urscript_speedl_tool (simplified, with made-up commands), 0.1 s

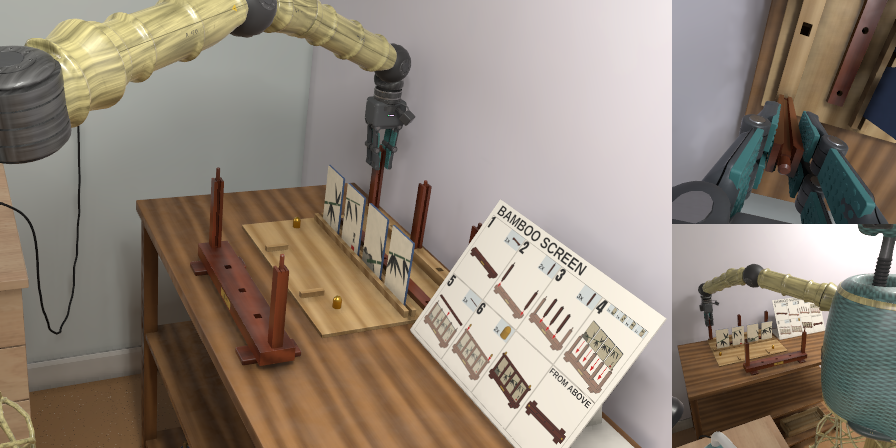R 172 691 1827, 0 100 0, -91 0 -40, 19. Base. Camera 849, 4 43 90, 99 -10 0

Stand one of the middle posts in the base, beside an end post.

speedl(in_tool([-0.005, -0.001, -0.069, 0.00, 0.00, 0.00]), a=5)
rq_move(254)
set_base([0.000, 0.000, 0.00])
